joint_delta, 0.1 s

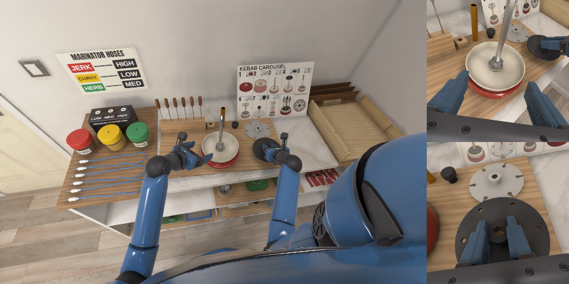R joints 37 -6 104 27 -51 146, 504 -441 957, 77 -15 -62, -19 -98 0, 29. L joints -27 5 110 27 -66 150, 511 -109 1075, 45 -70 -56, -84 -54 0, 85. Torso joints 793. Base. Camera 100 -24 1709, 56 -19 -81, -32 -95 0

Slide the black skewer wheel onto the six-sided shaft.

R508514577534388469490 B500500500
